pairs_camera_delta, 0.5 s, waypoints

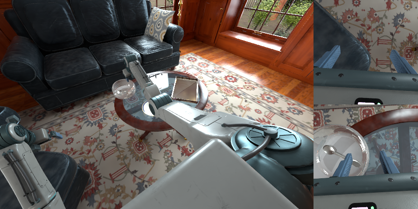R -191 -200 923, -17 31 94, 83 -47 31, 59. L -514 178 555, -23 38 90, 83 -40 38, 110. Camera 1047, 0 -69 -72

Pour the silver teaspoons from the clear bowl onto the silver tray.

R: position x=-4 y=+24 z=+52 rotation rx=+1.1 ry=-2.9 rz=-1.4 grip=-17 | L: position x=+0 y=+0 z=+1
